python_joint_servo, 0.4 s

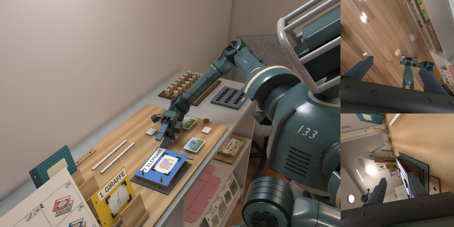R joints 64 101 -109 100 13 54 -44, 345 -403 75, 59 76 -26, -18 -19 -96, 52. L joints 140 67 -123 109 -69 97 -142, 393 339 265, 0 0 -100, 0 -100 0, 110. Torso joints 355. Base. Camera 633 662 827, -25 -83 -49, -96 28 2
right.servo_j([1.116, 1.765, -1.904, 1.739, 0.232, 0.934, -0.760])
right.gripper.move(0.052)
left.servo_j([2.436, 1.164, -2.144, 1.898, -1.198, 1.697, -2.478])
left.gripper.move(0.110)
torso.move(0.355)
base.move(0.000, 0.000, 0.000)

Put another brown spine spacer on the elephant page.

right.servo_j([1.114, 1.769, -1.905, 1.735, 0.232, 0.943, -0.761])
right.gripper.move(0.062)
